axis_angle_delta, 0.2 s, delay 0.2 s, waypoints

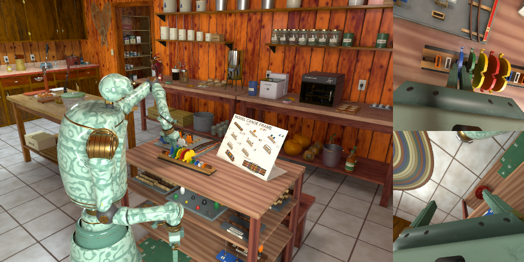R 372 -295 617, 0 0 -100, 0 100 0, 110. L 421 245 893, 24 24 -94, 71 -71 0, 6. Base. Camera 307 -1350 1569, 15 93 -34, 99 -15 0

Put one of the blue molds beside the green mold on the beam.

right position: -0.1 0.0 0.1; rotation: 0.93 -0.36 0.01 0.1
left position: -0.1 0.0 -0.5; rotation: 0.24 0.96 -0.11 0.4; gripper: 0.0
base: 0.1 0.0 0.0
